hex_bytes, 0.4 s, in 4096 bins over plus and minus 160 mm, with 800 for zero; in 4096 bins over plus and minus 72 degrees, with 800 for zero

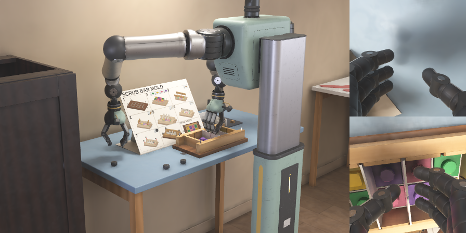R 181 715 2203, -9 99 -8, -75 -12 -65, 17, tips 0 -18 145, 23 16 147, 0 16 147, -23 16 146. L -263 727 2071, 1 100 0, -99 1 -17, 36, tips 0 28 145, 23 -26 146, 0 -26 146, -23 -26 146. Base. Camera 1638, 0 28 96, 100 1 0

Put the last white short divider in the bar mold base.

80F81773D800800800DD5800800800800800800800800800800800800800800800800800800B57800800800800800800800800800800800800800800800
